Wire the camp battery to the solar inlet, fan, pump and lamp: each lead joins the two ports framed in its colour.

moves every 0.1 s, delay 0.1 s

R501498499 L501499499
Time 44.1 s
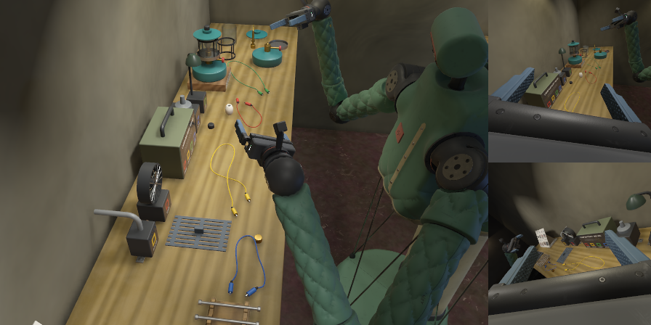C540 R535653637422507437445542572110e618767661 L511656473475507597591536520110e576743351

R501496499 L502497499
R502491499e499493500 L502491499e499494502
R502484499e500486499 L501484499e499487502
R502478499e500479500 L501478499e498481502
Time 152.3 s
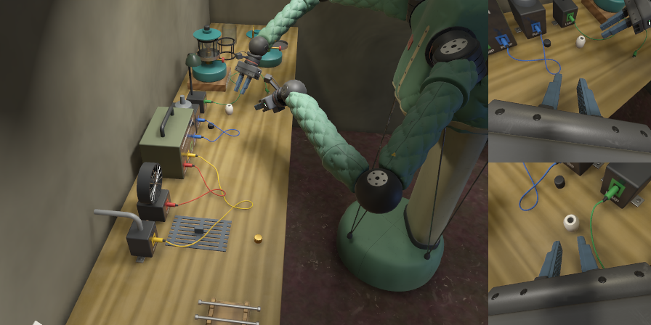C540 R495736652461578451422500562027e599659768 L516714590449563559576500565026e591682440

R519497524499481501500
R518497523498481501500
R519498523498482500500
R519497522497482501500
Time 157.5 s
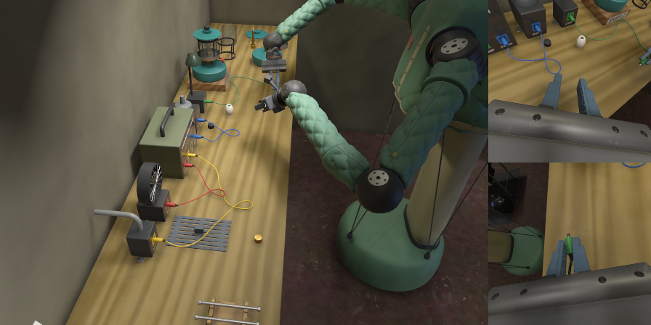C540 R537737657504572431400505499012e622666782 L516715590449563559576500565026e591682440

R510496455505518497500
R508496455504518497500e468492482
R507496455503519497500e465493478
R504495454502519496500
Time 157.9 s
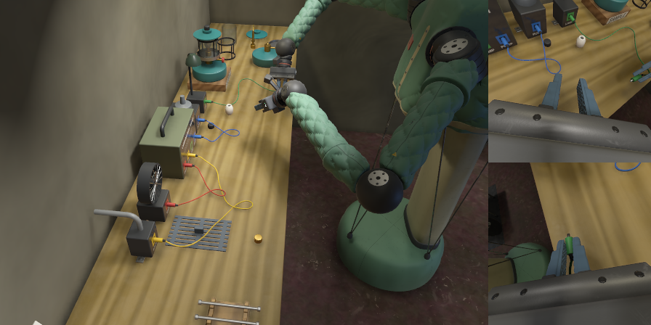C540 R541736637488577437404508527012e612662777 L516715589449563559576500565026e591682440

R501495453502519496500 L499498499
R496495454501519497500 L489497496
R491494454500519498500 L478495493500501499500
R484494457499519498500e465519463 L466493489498502498500
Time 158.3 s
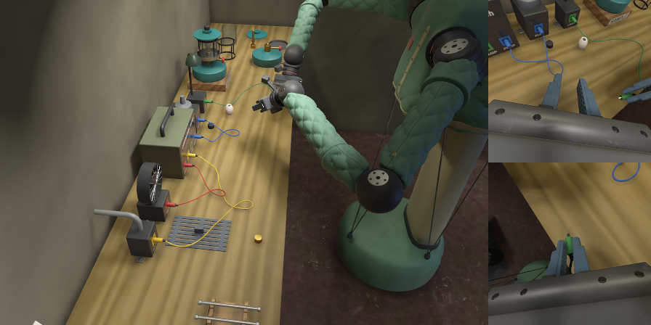C540 R540734617476579444416512553012e597664765 L512714588450563559576500565026e591681440

R477494459498519498500e466519461 L457491486497503498500
R471495463497519499500e470522460 L451490484496504497500
R468498467497519500500e474524461 L452491484495504497500
R464499471496519501500e477524460 L451489485495504497500
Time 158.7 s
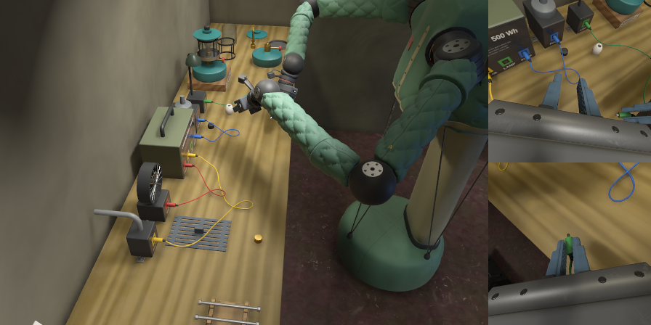C540 R529732599463579451435516574012e583673749 L492711581455568558579500561026e586676442

R463500475496519502500e481524463 L453491485495504497500
R462501477496519503500e482523461 L452490484495504497500
R461502478496519503500 L452490484495504497500
R460502481496519504500 L452490483495504497500
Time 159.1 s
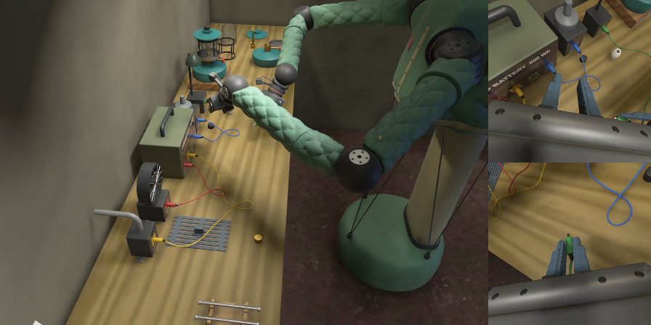C540 R512733587448575459457519588012e574682733 L471708574463574556583500556026e578671449

R460503482497519505500e487522460 L452491484495504497500
R461503484497518505500e488520459 L453494487495503498500
R460503484497518505500e489520457 L456500492495503498500
R460504485497518506500e489517456 L469513503496503498500
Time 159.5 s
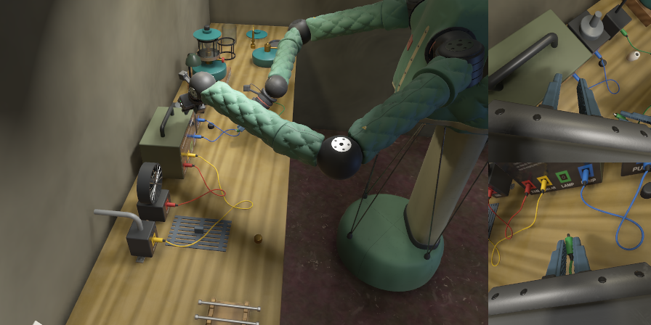C540 R494735578434569471482522596012e569691716 L449706567470579553586499550026e567668459

R459504484498518506500 L482523512
R457505484499515506500 L493522510498500500500
R455507482499513505500e486498449 L499516505
R459511488499509503500e484485458 L502510502
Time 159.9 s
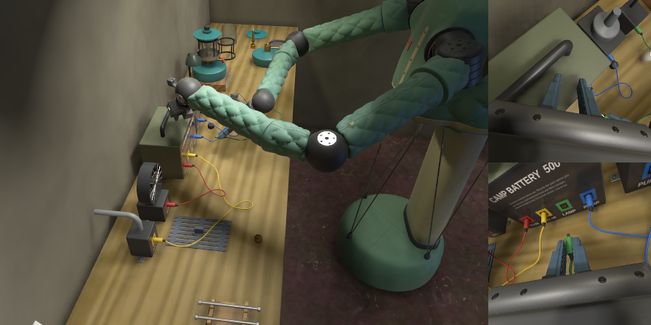C540 R475738569423563487504525597012e564697697 L441715570473582551588499548026e561671469

R462514494500505502500e486482467 L502508501
R470516500e490484477 L502510501
R478514504e494491483 L502514502
R489509505 L502515502
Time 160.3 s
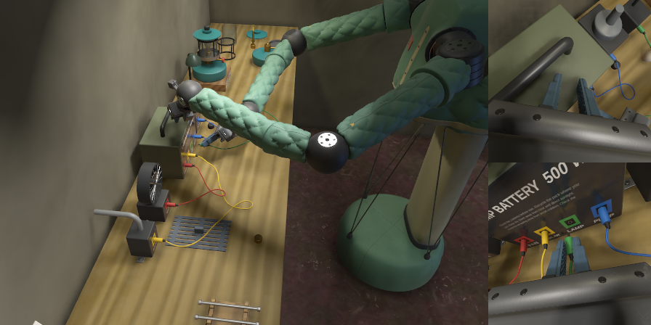C540 R460744566421560492510526596012e558690684 L441716570472581551588500548026e561672469

L502516502499500499500
hold
hold
hold
hold
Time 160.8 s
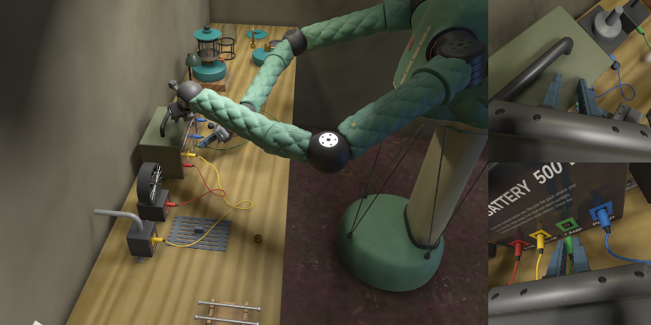C540 R458746567421561492510525596012e558689682 L441716570471580552588500548026e561673469

R500499502
hold
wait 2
R499498501
R497497501
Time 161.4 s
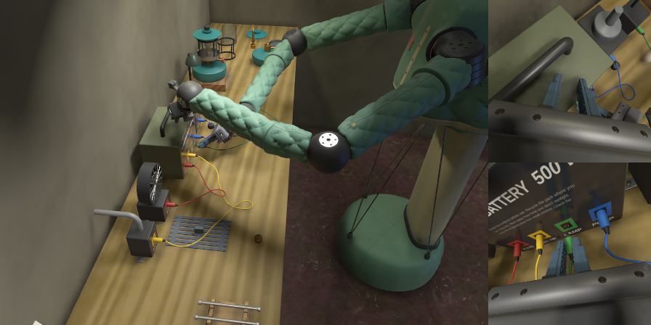C540 R458746567421561492510525596012e558690682 L441716570471580552588500548026e561673469

R496497501
R495497501
R495498501
R495498501
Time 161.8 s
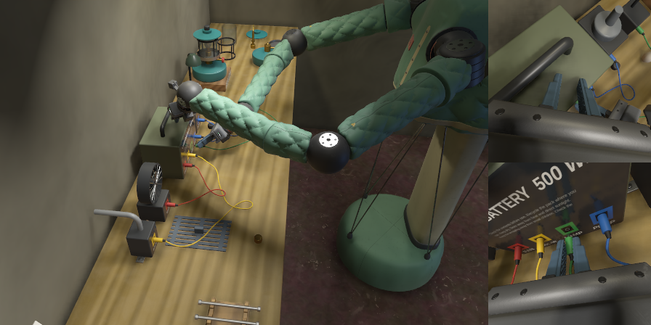C540 R456746567421561492510525596012e558689682 L441716570471580552588500548026e561673469

R495498501
R495498501
R495499501
R494499502
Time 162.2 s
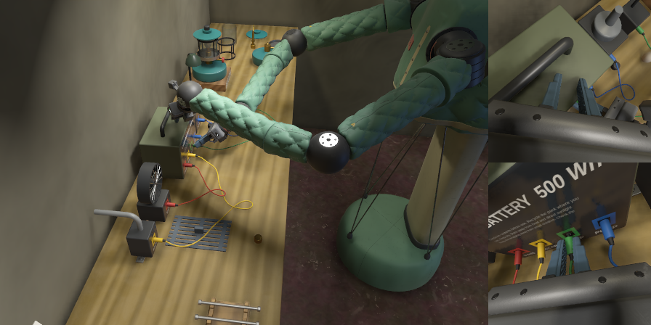C540 R454745567421561492510525596012e558689681 L441716570471580552588500548026e561673469

R492498502
R491498502
R490498502
R489498502
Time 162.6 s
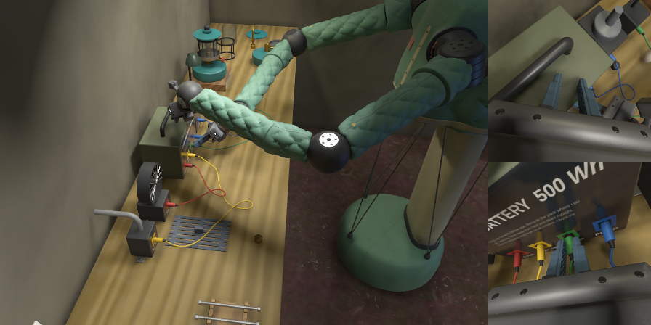C540 R453746568422562492510525596012e558689680 L441716570471580552588500548026e561673469

R488498502
R487498502
R500499501500500501500 L500499501500500500500
hold
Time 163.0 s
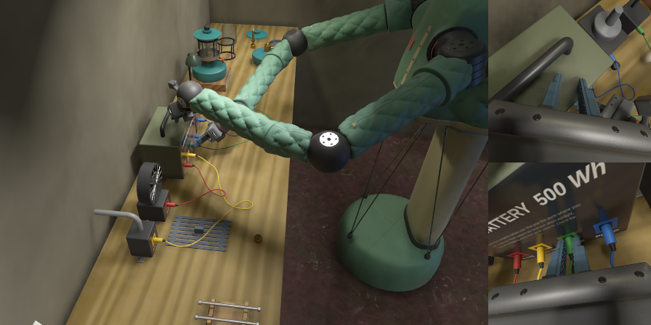C540 R452746568423563492510525596013e557689679 L441716570471580552588500548026e561673470

hold
R500498501
hold
hold
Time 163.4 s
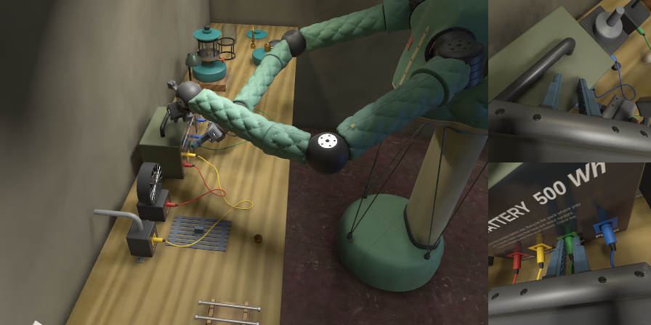C540 R452746568422562492510525596012e558689680 L441716570471580552587500548026e561673469

R502498501499500502500
R503498500
R504497500
hold
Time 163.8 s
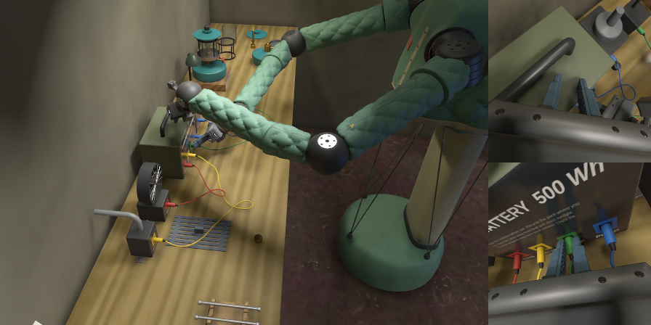C540 R452746568421561492510526596012e558689681 L441716570471580552587500548026e561672469

hold
R502497501
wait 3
R502497501500500501514
hold
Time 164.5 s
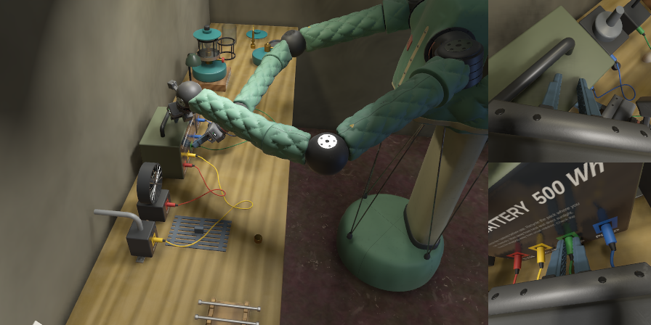C540 R452746568421561492510526596012e558689681 L441716570471580552587500548026e561672468

hold
hold
R505497500 L503496501
R514491499500500499500 L504486501
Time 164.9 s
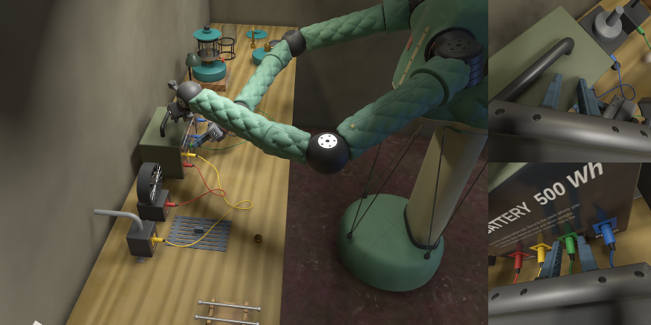C540 R452745568421560492510526596026e558689681 L441716570471580552587500548026e561672469

R523482499 L507474500
R529474501501498500500 L514465499501499501500
R533469505503496501500e498487515 L523469495503496502500
R534464510506493502500e498480522 L533485490506493503500
